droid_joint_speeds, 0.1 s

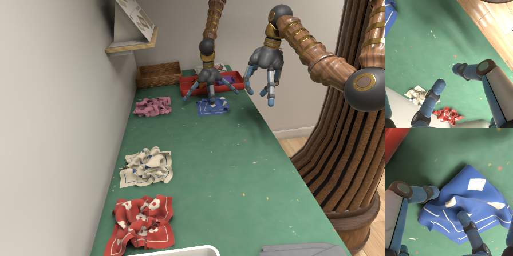R joints 45 79 -130 101 68 -53 -24, 575 -232 28, 0 3 -100, -1 100 3, 55, tips 0 -38 179, 146 0 157, 0 37 179, -146 0 157. L joints 63 45 -116 142 27 -109 76, 421 110 199, 26 1 -97, -97 -1 -26, 26, tips 0 23 179, 146 0 157, 0 -23 179, -146 0 157. Torso joints 479. Base. Camera 706 1048 644, -1 -85 -52, -99 7 -10

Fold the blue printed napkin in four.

[0.04, 0.08, 0.05, 0.13, 0.02, -0.06, 0.04, 0.71, 0.000, 0.000, 0.000, 0.000, 0.000, 0.000, 0.000, 0.000, 0.000, 0.000, 0.000, 0.000, 0.00, 0.00, 0.00, 0.00, 0.00, 0.00, 0.00, 0.87, 0.000, 0.000, 0.000, 0.000, 0.000, 0.000, 0.000, 0.000, 0.000, 0.000, 0.000, 0.000, 0.000, 0.000, 0.000, 0.00]
